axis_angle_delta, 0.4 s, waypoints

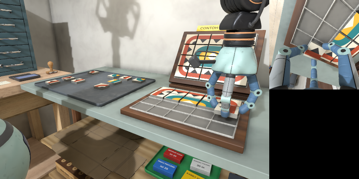R 373 -453 52, 0 -1 -100, 100 -3 0, 48, tips 0 -28 145, 30 17 146, -30 16 146. Base. Camera -68 -480 229, 78 54 -31, 56 -83 -1

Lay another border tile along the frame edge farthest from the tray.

position: 0.4 0.0 -0.8; rotation: -0.69 -0.22 0.70 0.1; gripper: 3.4; thumb: 0.0 1.5 -0.6; index: -3.1 -1.2 -1.4; middle: 3.1 -1.2 -1.4
base: 0.0 0.0 0.0
